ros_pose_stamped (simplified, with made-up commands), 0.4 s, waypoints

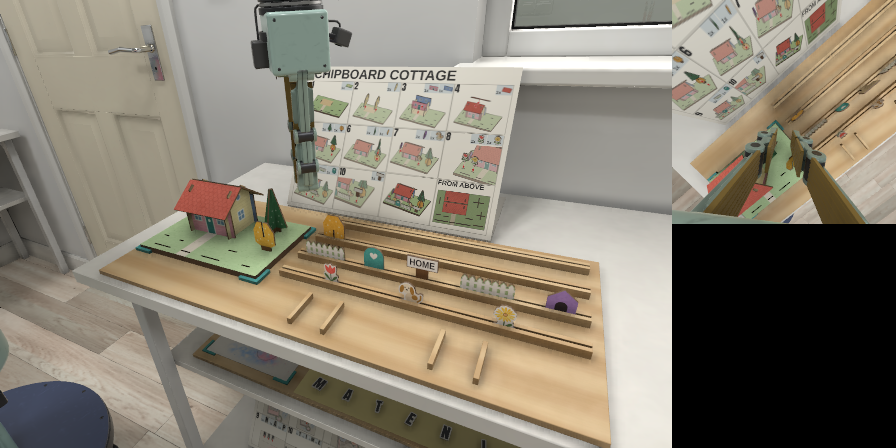R 448 -607 136, -1 1 -100, -76 -65 0, 28. Base. Camera -94 -961 382, 77 43 -47, 46 -89 -6
pose: {position: {x: 0.4479, y: -0.6069, z: 0.1361}, orientation: {x: -0.909, y: 0.416, z: 0.006, w: 0.005}}
gripper: {position: 0.0280}
base: {forward: 0.0000, left: 0.0000, turn_left: 0.000}

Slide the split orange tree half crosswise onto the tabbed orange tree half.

pose: {position: {x: 0.4474, y: -0.6463, z: 0.1125}, orientation: {x: -0.788, y: 0.615, z: -0.001, w: 0.002}}
base: {forward: 0.0001, left: 0.0001, turn_left: 0.000}
